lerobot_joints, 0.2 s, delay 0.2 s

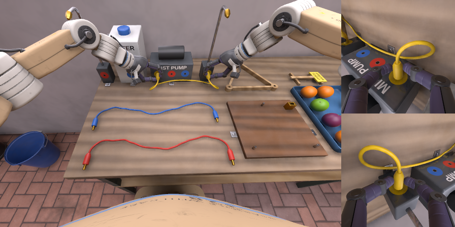R joints 93 29 -92 59 -59 17 41, 588 -196 918, 29 47 -83, 4 86 50, 16, tips 0 -15 145, 0 17 147. L joints 82 14 -74 53 -57 5 42, 586 39 914, 29 -61 -74, -1 77 -64, 16, tips 0 16 145, 0 -17 146. Torso joints 460. Base. Head -2 54. Camera 100 -3 1319, 58 -2 -82, -4 -100 0
{"right_j1.pos": 93.1, "right_j2.pos": 29.0, "right_j3.pos": -92.0, "right_j4.pos": 58.7, "right_j5.pos": -58.5, "right_j6.pos": 16.7, "right_j7.pos": 41.4, "right_grip.pos": 13, "right_thumb_x.pos": 0.0, "right_thumb_y.pos": -15.2, "right_thumb_z.pos": 144.7, "right_index_x.pos": 0.0, "right_index_y.pos": 17.2, "right_index_z.pos": 146.7, "left_j1.pos": 82.4, "left_j2.pos": 13.6, "left_j3.pos": -74.4, "left_j4.pos": 53.4, "left_j5.pos": -57.0, "left_j6.pos": 4.8, "left_j7.pos": 42.1, "left_grip.pos": 13, "left_thumb_x.pos": 0.0, "left_thumb_y.pos": 16.1, "left_thumb_z.pos": 144.8, "left_index_x.pos": 0.0, "left_index_y.pos": -17.0, "left_index_z.pos": 145.9, "t1.pos": 460.2, "forward.pos": 0.0, "left.pos": 0.0, "turn_left.pos": 0.0, "pan.pos": -2.1, "tilt.pos": 54.4}

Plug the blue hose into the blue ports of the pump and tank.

{"right_j1.pos": 98.3, "right_j2.pos": 35.3, "right_j3.pos": -95.4, "right_j4.pos": 70.4, "right_j5.pos": -60.4, "right_j6.pos": 20.4, "right_j7.pos": 39.5, "right_grip.pos": 38, "right_thumb_x.pos": 0.0, "right_thumb_y.pos": -32.1, "right_thumb_z.pos": 145.9, "right_index_x.pos": 0.0, "right_index_y.pos": 32.2, "right_index_z.pos": 146.5, "left_j1.pos": 82.6, "left_j2.pos": 24.0, "left_j3.pos": -71.4, "left_j4.pos": 71.8, "left_j5.pos": -64.4, "left_j6.pos": 5.5, "left_j7.pos": 42.6, "left_grip.pos": 39, "left_thumb_x.pos": 0.0, "left_thumb_y.pos": 33.1, "left_thumb_z.pos": 145.3, "left_index_x.pos": 0.0, "left_index_y.pos": -32.5, "left_index_z.pos": 146.0, "t1.pos": 458.6, "forward.pos": 0.1, "left.pos": 0.0, "turn_left.pos": 0.0, "pan.pos": -2.1, "tilt.pos": 54.4}
